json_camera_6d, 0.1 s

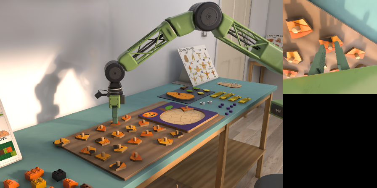R -121 132 1265, -1 96 27, -4 -27 96, 25. Base. Camera 497, 0 -96 -28
{"arm": {"position": [-0.121, 0.132, 1.265], "rotation": [-0.999, 0.005, -0.041, -0.041, -0.274, 0.961], "gripper": 0.025}, "base": [0.000, 0.000, 0.000]}

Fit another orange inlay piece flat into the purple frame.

{"arm": {"position": [-0.121, 0.132, 1.265], "rotation": [-0.999, 0.005, -0.041, -0.041, -0.274, 0.961], "gripper": 0.008}, "base": [0.000, 0.000, 0.000]}
